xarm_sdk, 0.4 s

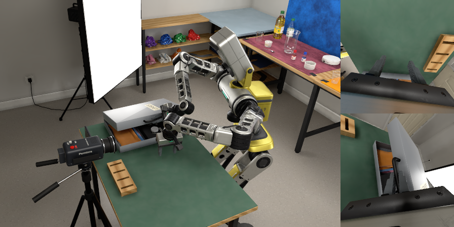R 488 3 161, 72 -40 -57, 19 -68 71, 10. L 462 259 153, 3 -24 -97, 99 11 0, 60. Base. Camera 684 1430 1130, -16 -83 -54, -98 17 3
right.set_servo_cartesian([487.8, 3.0, 161.4, 128.8, -24.2, 42.7])
right.set_gripper_position(77)
left.set_servo_cartesian([462.3, 259.1, 153.1, 179.9, 14.0, 96.5])
left.set_gripper_position(466)
base.move(0.0, 0.0, 0.0)

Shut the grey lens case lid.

right.set_servo_cartesian([482.2, 17.5, 109.6, 126.9, -22.5, 43.6])
right.set_gripper_position(53)
left.set_servo_cartesian([462.1, 259.1, 153.2, 179.9, 14.0, 96.5])
